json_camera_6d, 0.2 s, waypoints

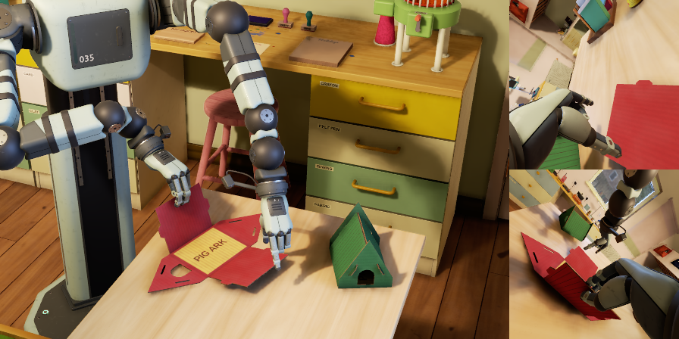R -156 64 1748, 20 92 34, 72 10 -69, 3, tips 13 28 104, 19 43 106, 3 45 103, -10 44 103. L 35 169 1643, -1 86 52, -24 -50 83, 56, tips 13 7 104, 12 -86 105, 5 -37 62, -8 -34 55. Base. Camera 1046, 1 -86 -51
{"right": {"position": [-0.156, 0.064, 1.748], "rotation": [0.668, -0.382, 0.638, 0.716, 0.098, -0.691], "gripper": 0.003, "thumb": [0.013, 0.028, 0.104], "index": [0.019, 0.043, 0.106], "middle": [0.003, 0.045, 0.103], "ring": [-0.010, 0.044, 0.103]}, "left": {"position": [0.035, 0.169, 1.643], "rotation": [-0.970, 0.119, -0.210, -0.242, -0.502, 0.830], "gripper": 0.056, "thumb": [0.013, 0.007, 0.104], "index": [0.012, -0.086, 0.105], "middle": [0.005, -0.037, 0.062], "ring": [-0.008, -0.034, 0.055]}, "base": [0.000, 0.000, 0.000]}

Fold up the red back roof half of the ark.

{"right": {"position": [-0.162, 0.043, 1.738], "rotation": [0.628, -0.390, 0.673, 0.750, 0.074, -0.657], "gripper": 0.026, "thumb": [0.013, 0.018, 0.104], "index": [0.019, 0.060, 0.106], "middle": [0.003, 0.058, 0.105], "ring": [-0.010, 0.053, 0.102]}, "left": {"position": [0.035, 0.172, 1.646], "rotation": [-0.972, 0.115, -0.203, -0.233, -0.504, 0.832], "gripper": 0.055, "thumb": [0.012, 0.007, 0.104], "index": [0.012, -0.086, 0.105], "middle": [0.005, -0.037, 0.062], "ring": [-0.008, -0.034, 0.056]}, "base": [0.000, 0.000, 0.000]}
